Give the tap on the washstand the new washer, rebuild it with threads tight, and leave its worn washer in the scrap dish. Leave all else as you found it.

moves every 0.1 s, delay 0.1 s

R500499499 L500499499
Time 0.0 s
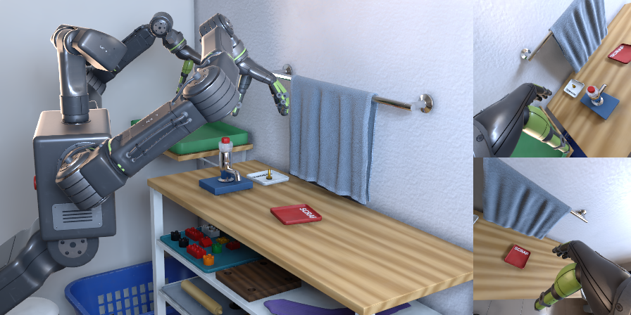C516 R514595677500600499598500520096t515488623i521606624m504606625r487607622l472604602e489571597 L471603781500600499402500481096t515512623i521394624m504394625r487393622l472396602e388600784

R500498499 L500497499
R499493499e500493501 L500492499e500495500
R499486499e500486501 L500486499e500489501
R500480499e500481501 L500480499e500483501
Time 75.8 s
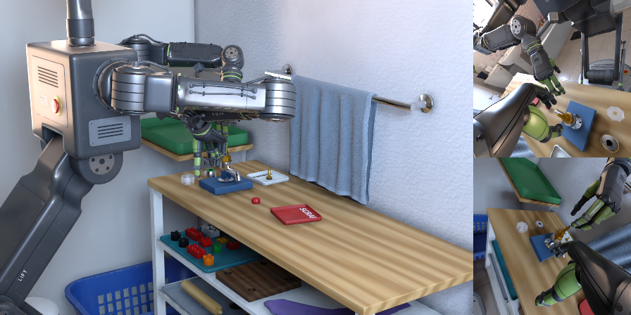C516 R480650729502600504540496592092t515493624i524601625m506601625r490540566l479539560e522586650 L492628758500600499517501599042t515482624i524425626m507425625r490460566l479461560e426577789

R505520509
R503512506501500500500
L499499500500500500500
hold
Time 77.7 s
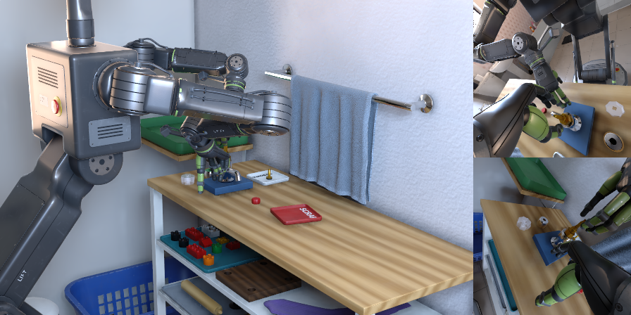C516 R481661734502600505540495592092t515493624i524601625m506601625r490540566l479539560e520594653 L492636757500600500521500598042t515482624i524425626m507425625r490460566l479461560e428580788

R499510500 L499520499
R500507500 L499517499
R499506499 L499515500
L499512500
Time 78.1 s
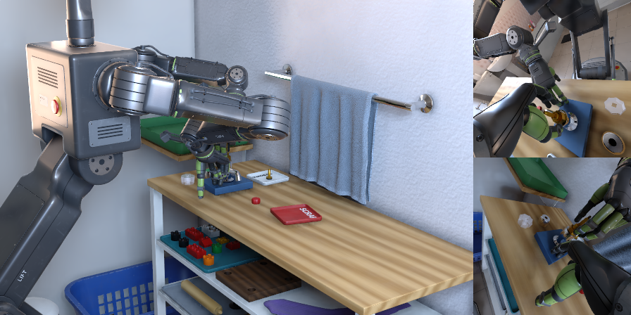C516 R481664735503600506540493592092t515493624i524601625m505599625r490540566l479539560e520596653 L492644757500600500521500598042t515482624i524425626m507425625r490460566l479461560e428585787

Rm501501501 L499508500
Rm502501501 L500504500
Rm502502501
hold
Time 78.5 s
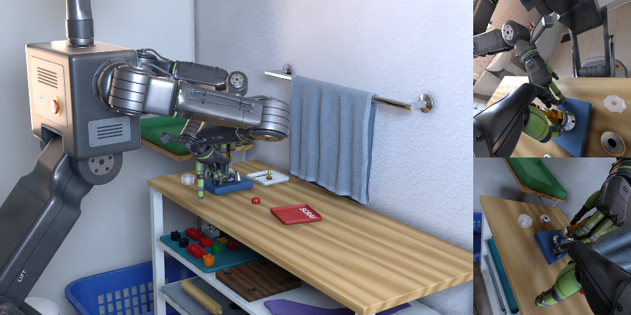C516 R481664735503600507540492591092t515493624i524601625m506599624r490540566l479539560e520596653 L492647757500600500521500598042t515482624i524425626m507425625r490460566l479461560e428587787

hold
Rm501503502
L499499501
hold
Rm502503501 L499499501
hold
Rm502504501
hold
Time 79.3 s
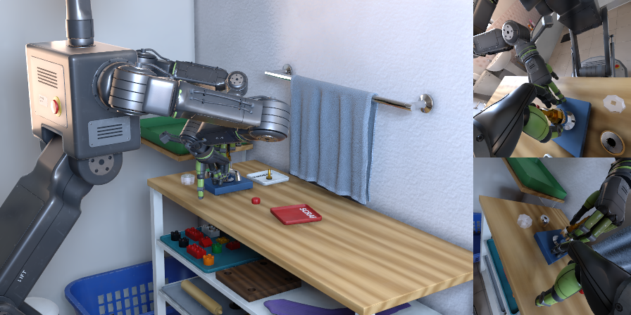C516 R481664735503600507540492591092t515493624i524601625m507601625r490540566l479539560e520596653 L492647757500600500521500598042t515482624i524425626m507425625r490460566l479461560e428587787

Lt500495500i500506500m500505500
hold
Li500506500m500505500
Lt500496500i500506500m500505500
Li500506500m500505500
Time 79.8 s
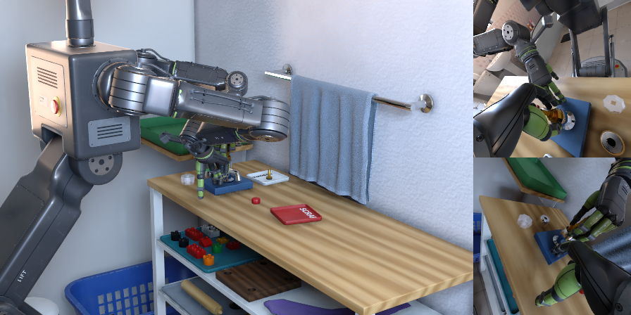C516 R481664735503600507540492591093t515493624i524601625m507601626r490540566l479539560e520596653 L492647757500600500521500598031t515477624i524432626m507430625r490460566l479461560e428587787

Rm500501500 Lt500496500i500506500m500505500
Lt500496500i500506500m500505500
Lt500496500i500506500m500505500
Rm500500501 Lt500501500m500501500
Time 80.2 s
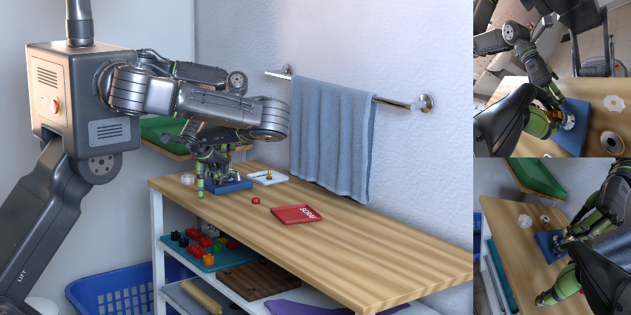C516 R481664735503600507540492591093t515493624i524601625m507602625r490540566l479539560e519596653 L492647757500600500521500598022t515474624i524438626m507436626r490460566l479461560e428586787

Lt501489497i498506497m499505497r500500499l500500499
Lt502477492i497510495m499510495r500500497l501500497
Rm500499501 Lt503468488i497514494m499514493
L500498500500497500500t503470489r500500497l501499497
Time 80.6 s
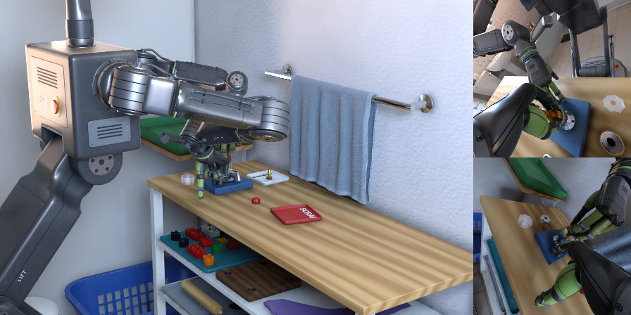C516 R481664735503600507540492591093t515493624i524601625m506602625r490540566l479539560e520596653 L492647757500600500521500598017t515472624i523441625m506437625r490460563l479461557e428587787

L500498500500481500500m499514494r500500497l501499497e486496511
Rm501499502 L500499500500463499500
L501499501500454499500m499515493r500500497l500500498
L502498501500455499500e467491520
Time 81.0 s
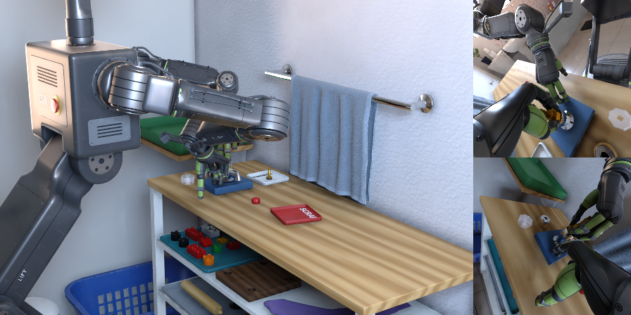C516 R481664735503600507540492591093t515493624i524601625m506601625r490540566l479539560e519596653 L491647757499600500477500597017t509471623i524443625m506435625r490460560l479460554e417585794

Rm501498501 L503498502500472499500t511472489m499518492r500499497l500500498
R500505498 L503498502500489499500
hold
Lt503472489i497515494m501515493r499499499l500499499
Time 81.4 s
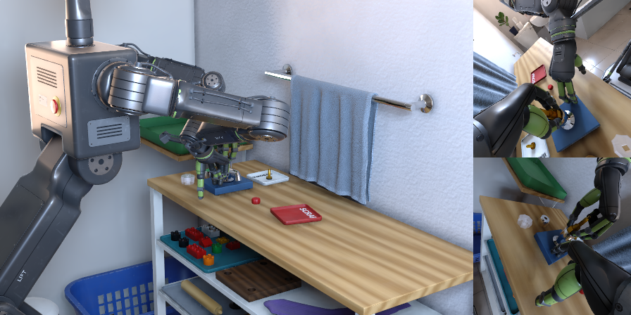C516 R481664735503600507540492591093t515493624i524601625m507601625r490540566l479539560e519596653 L492647757500600499454500589016t518470624i524440625m505438625r490459557l479460552e413583797

Rm500498501 L500499501500497500500t500474490i497515494m501514494
L500499501501484500500t499476492i497514495m500513495r500499499l500499499e490489505
L500498502501470499500t499478492i497513495m499512495r500499499l500499499e488479507
L500498502501464499500t499479493i498512496r500498499
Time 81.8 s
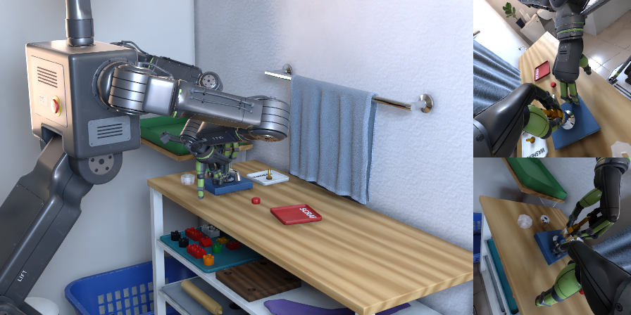C516 R481664735503600507540492591093t515493624i524601625m507601625r490540566l479539560e519596653 L492647757500600500435500576017t518470624i524440625m506437625r490458556l478459551e410579799

L500498502501467499500t499480494m500512495
Rm500497501 L500498502500471499500t498481494
L500498501500473500500e500484499
L500499501500472500500e498504501
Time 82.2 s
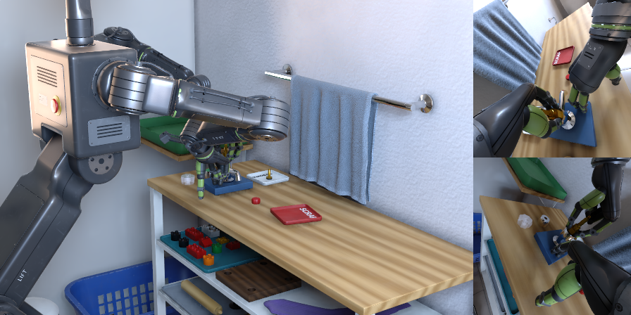C516 R481664735503600507540492592093t515493624i524601625m507601625r490540566l479539560e519596653 L492647757499600500408500540017t516471624i525441625m506437626r490457556l478458551e408570799

L500499500500468500500i497510496m499511495e494523504
L500499501500465500500
Rm499497501 L500498501501462499500
L500498501501455500500t501481494m500512495
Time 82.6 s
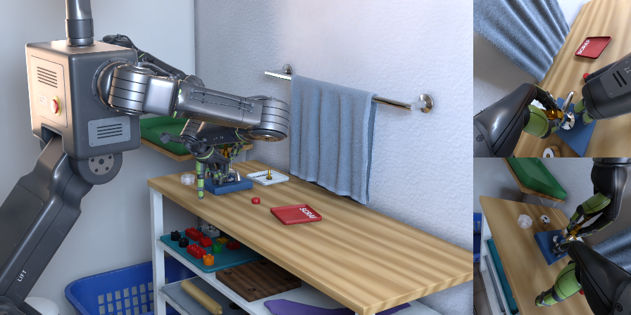C516 R481664735503600507540492592093t515493624i524601625m506601625r490540566l479539560e519596653 L493647757500600500400500491017t515471624i524441625m506436625r490457556l478458551e408578799

L501498501501448500500
L501498501501446499500e537511480
L500497501501446499500
L500497501500446500500
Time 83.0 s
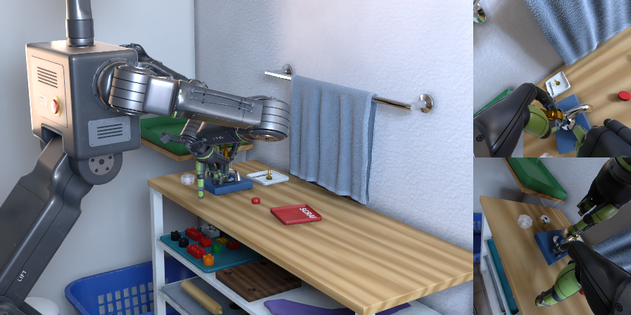C516 R481664735503600507539492592092t515493624i524601625m506601625r490540566l479539560e520596653 L493647758500600500436500423017t515471624i524441625m506437625r490457556l478458551e423584791

L500498501500446500500e537506470
L499498500501446500500e536494469
L499498500501447500500e533485469
Rm500497502 L499498500500447500500e529477470
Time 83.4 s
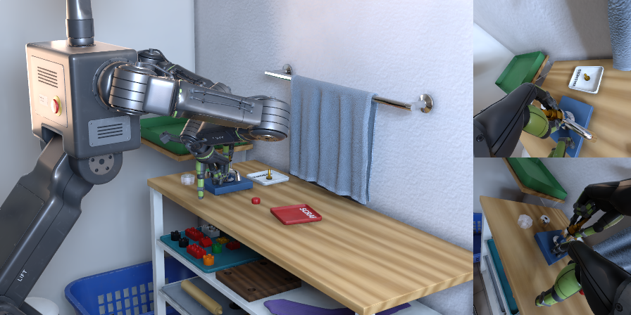C516 R481664735503600507539492592092t515493624i524601625m506601625r490540566l479539560e519596653 L493647758500600500511500401017t514471624i524441625m506436626r490457556l478458551e437584779

L499497500500453500500e524477473
L499497499500473500500
L499497499500491500500
hold
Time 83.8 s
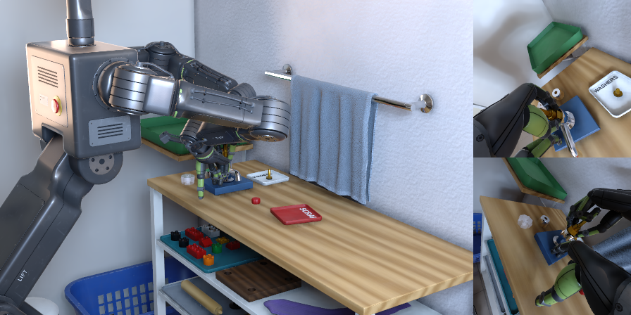C516 R481664735503600507539492592092t515493624i524601625m506601625r490540566l479539560e519596653 L493647758500600501553501415017t514471624i524441625m506436626r490457556l478458551e444579772

hold
Rm501497501 Lt501488496i499506498m500508496
Lt500497499i500501499m500502499
Lt500502500i500499500m500499500
Lt500504500i500497500m500497500
Lt500507500i500492500m500495500r500500501l500500501
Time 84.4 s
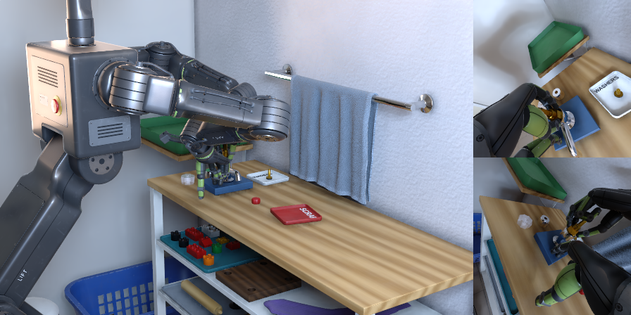C516 R481664735503600507540492591092t515493624i524601625m507601625r490540566l479539560e519596653 L493646758500600500553500415022t514473624i524438626m506433626r490457556l478458551e444578772

Lt500509500i500486499m500491499r500502504l500501504
Rm500496501 Lt501505500i499487499m500493499r500501503l500501503
Li499494500m500497499r500502506l501502505
Rm499496501 Li500500501r500500504l500500503
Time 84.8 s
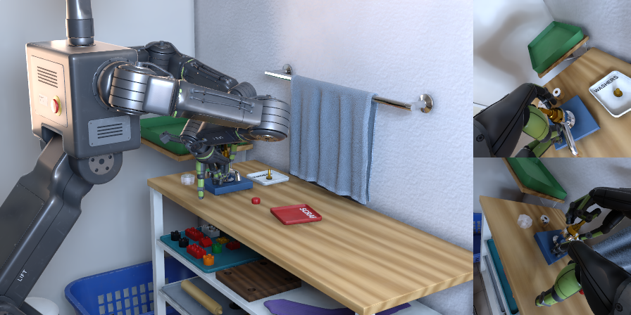C516 R481664735503600507540492592093t515493624i524601625m507601625r490540566l479539560e519596653 L493646758500600500553500415040t515480624i524424625m506425625r490459560l478460555e444578772

Lm500501500r500500504l500500503
L499499500500507500500r500500502l500500502
L499499500500528500500r500500502e492489512
L499499500500547500500
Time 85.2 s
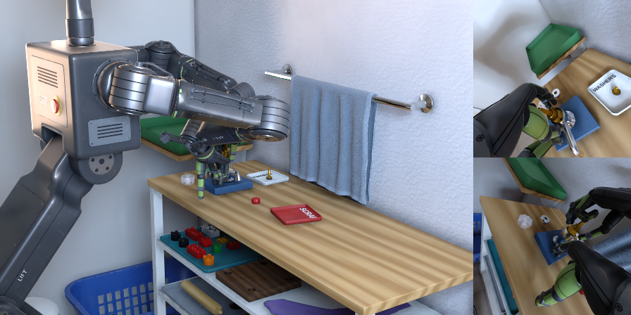C516 R481664735503600507539492592092t515493624i524601625m506601625r490540566l479539560e519596653 L493646758500600500537500407039t515480624i524426626m506426625r490459564l478460558e442576774

L498499500500555500500r500501501l501500501e479478524
L498499499499557500500r500501501
L498499499499556501500l501501501
L498499500500556501500e465486528
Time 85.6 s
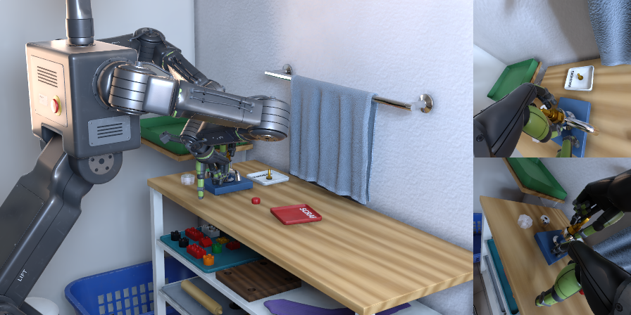C516 R481664735503600507539492592093t515493624i524601625m506601625r490540566l479539560e519596653 L493647758500600500455500410039t515480624i524426626m506426625r490460566l479460559e431569785

Rm500495501 L499499500500556500500
L499499500500556500500e462490524
L499499501500555500500
L500499501499550500500e477485510
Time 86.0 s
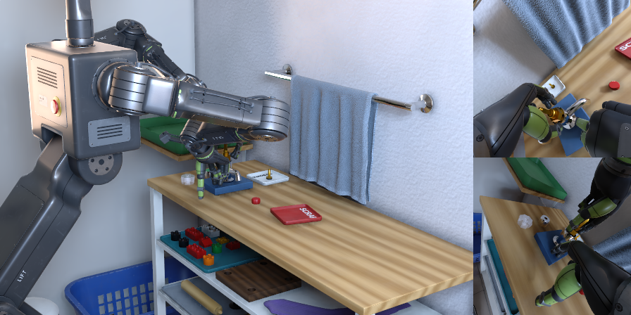C516 R481664735503600507539492592092t515493624i524601625m506600625r490540566l479539560e519596653 L492647758499600501404499474039t515480624i524426626m506426625r490460566l479461560e416564795

L500499501499536500500
L501498501499523499500
L500499500500517500500
L500499500500516500500
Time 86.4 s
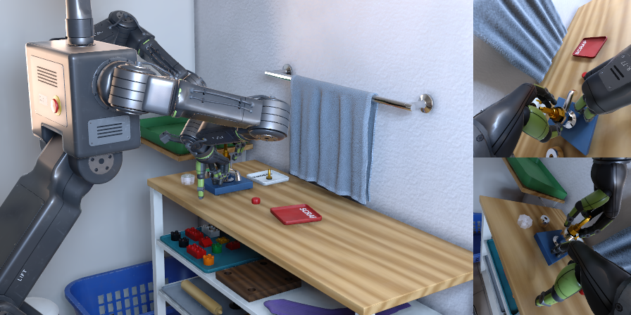C516 R481664735503600507539492592092t515493624i524601625m506600625r490540566l479539560e519596653 L492647758500600500401500516039t515480624i524426626m506426625r490460566l479461560e413557795

L500499500500516500500
L501499500500516500500e506491494
L501499500500517500500e495515507
L500500500500519500500e484538518
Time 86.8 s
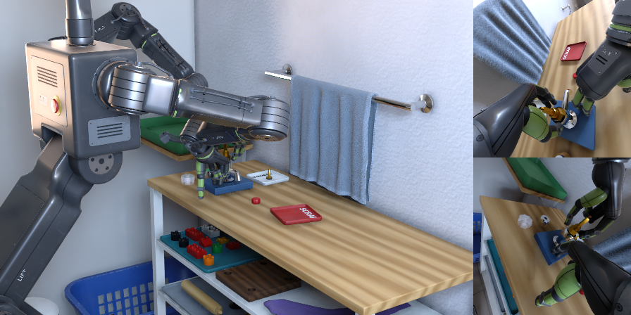C516 R481664735503600507539492592092t515493624i524601625m506601625r490540566l479539560e519596653 L493646758500600500408500540039t515480624i524426626m506426625r490460566l479461560e414555794

L498501500500521500500e483549518
L498500500500523500500e487547512
L499500499500523500500e494540506
L500500499501527500500e503539499
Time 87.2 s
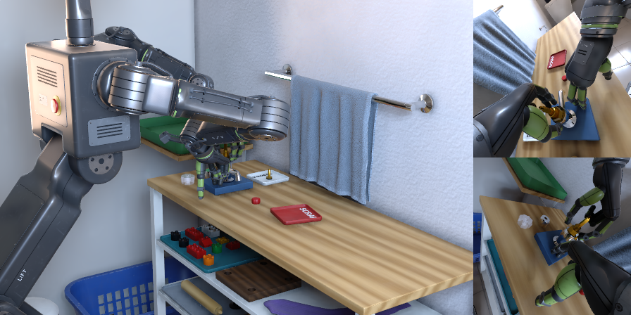C516 R481664735503600507540492592092t515493624i524601625m506600625r490540566l479539560e519596653 L492646758500600500426500567039t515480624i524426626m506426625r490460566l479461560e409574799

L500500499501538501500e512542492
Rm500496502 L499500499500548501500
L499499499500554501500
L500498499500556500500e547503470
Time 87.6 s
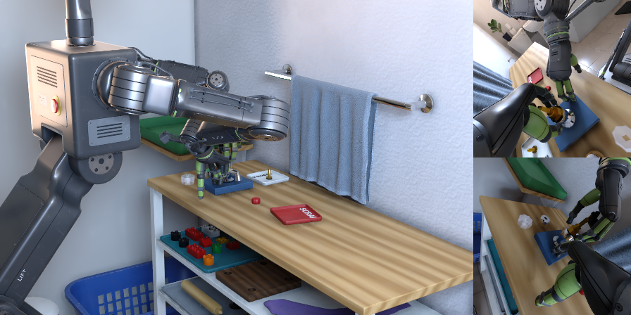C516 R481664735503600507540492592092t515493624i524601625m506600625r490540566l479539560e519596653 L492647758500600500483500599039t515480624i524426626m506426625r490460566l479461560e419588793

L500498498500557500500
Rm501496501 L500498499501551500500e545494464
L499498499501531501500
hold
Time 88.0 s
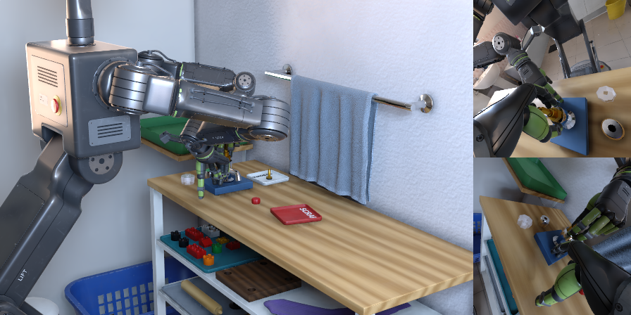C516 R481664735503600507539492592092t515493624i524601625m507600625r490540566l479539560e519596653 L492647757500600499549501587039t515480624i524426626m506426625r490460566l479461560e435586780

hold
hold
Rm500496501 Lt500496500i500506499m500504500
Rm500496501 L500499500
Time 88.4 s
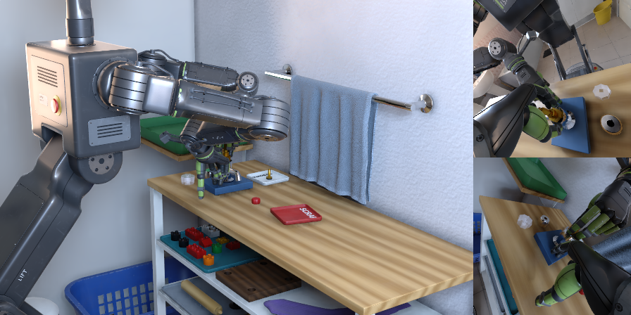C516 R481664735503600507540492591092t515493624i524601625m507600625r490540566l479539560e519596653 L492646758500600500550500586037t515479624i524427626m506427625r490460566l479461560e436586780

Li500506500m500505500
Lt500497500i500504500m500504500
Rm499496501 Lt500497500i500504500m500504500
Li500505500m500505500
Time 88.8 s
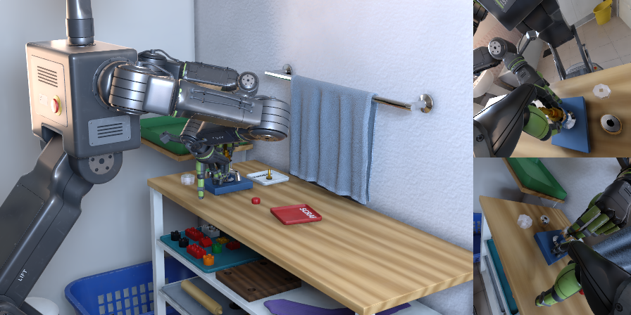C516 R481664735503600507540492592092t515493624i524601625m507600625r490540566l479539560e519596653 L492646758500600500550500586026t515475624i524434625m506433625r490460566l479461560e436586780

Lt500497500m500504500
Lt500497500i499499500m500500501
Lt500496501m500499500
Lt500497499i499504499m500503499
Lt501490497i499509498m500508497r500499498l500499498
Lt501483494i499513496m499512495r500500497l500500497
